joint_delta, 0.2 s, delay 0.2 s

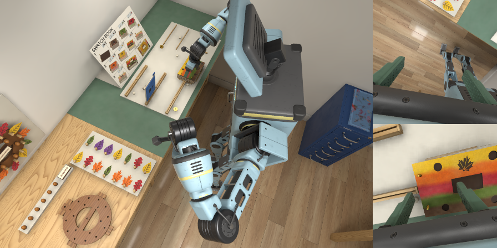R joints 90 74 -116 125 54 -61 -102, 336 -366 879, 20 -6 -98, -26 -96 0, 81. L joints 124 71 -81 128 118 -110 62, 283 320 1229, 0 0 -100, 0 -100 0, 110. Torso joints 514. Base. Camera 260 647 2120, 2 -46 -89, -98 -16 6

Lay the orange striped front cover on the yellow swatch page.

R473486495481476523526500 B500500500
